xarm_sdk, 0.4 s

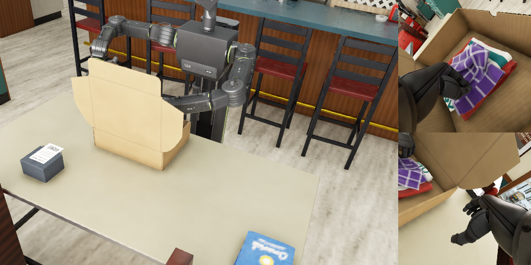R 439 -388 188, 0 1 -100, 97 25 0, 59, tips 13 4 105, 17 75 105, 3 75 106, -10 75 103, -23 76 91. L 487 -43 67, 1 18 -98, 6 98 18, 0, tips 10 -40 103, 18 -39 105, 2 -43 106, -11 -42 102, -23 -44 92. Base. Camera 1622 604 1031, -77 -29 -58, -41 91 9
right.set_servo_cartesian([438.5, -387.5, 188.1, 180.0, -0.5, 104.5])
right.set_gripper_position(619)
right.move_thumb(12.5, 3.6, 104.7)
right.move_index(17.4, 75.0, 105.4)
right.move_middle(3.3, 74.9, 105.6)
right.move_ring(-10.3, 75.2, 102.5)
right.move_little(-23.4, 76.3, 91.3)
left.set_servo_cartesian([487.1, -43.4, 66.8, 169.8, -0.1, 176.2])
left.set_gripper_position(0)
left.move_thumb(10.3, -39.6, 102.5)
left.move_index(18.5, -39.3, 104.5)
left.move_middle(2.4, -42.5, 105.5)
left.move_ring(-10.7, -42.0, 102.4)
left.move_little(-23.5, -44.0, 92.0)
base.move(0.0, 0.0, 0.0)

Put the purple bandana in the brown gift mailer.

right.set_gripper_position(616)
right.move_thumb(12.7, 3.3, 104.6)
right.move_index(17.3, 75.2, 105.1)
right.move_middle(3.4, 75.3, 105.6)
right.move_ring(-10.3, 75.3, 102.5)
right.move_little(-23.3, 76.4, 91.3)
left.set_servo_cartesian([485.9, -47.5, 69.1, 170.2, -0.1, 176.7])
left.set_gripper_position(190)
left.move_thumb(10.4, -20.8, 103.6)
left.move_index(19.8, -57.7, 106.8)
left.move_middle(2.2, -56.9, 106.8)
left.move_ring(-10.7, -53.5, 102.4)
left.move_little(-23.5, -57.4, 92.0)
base.move(0.1, 0.1, 0.0)
